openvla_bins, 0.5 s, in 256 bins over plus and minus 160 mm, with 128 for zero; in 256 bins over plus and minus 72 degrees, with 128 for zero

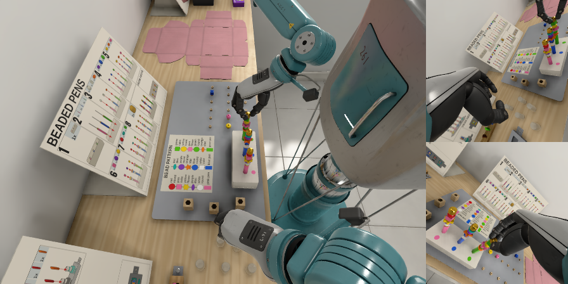R 95 -75 630, 1 56 83, -100 -7 5, 4, tips 10 37 124, 24 55 125, 7 59 126. L 52 175 420, 1 55 84, 85 44 -30, 13, tips 17 -27 106, 17 -66 107, 6 -44 74. Base. Camera 660, -1 -55 -84

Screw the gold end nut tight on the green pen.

128 128 128 128 129 129 0 130 129 128 128 128 128 128 127 127 128 128 128 128 128 128 35 128 128 128 128 128 128 128 128 128 128 128 128
